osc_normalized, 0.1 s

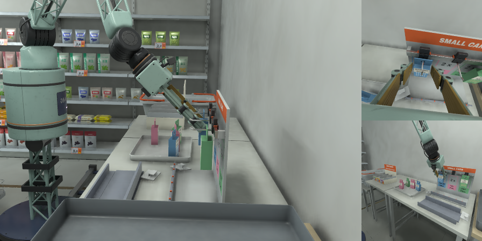R 815 -627 205, 70 0 -71, -1 -100 0, 68. Base. Camera 779 -1722 458, -2 97 -22, 100 2 2

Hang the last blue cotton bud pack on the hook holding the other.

[-0.074, 0.006, 0.009, 0.000, 0.000, 0.000, 0.23, 0.000, 0.000, 0.000]
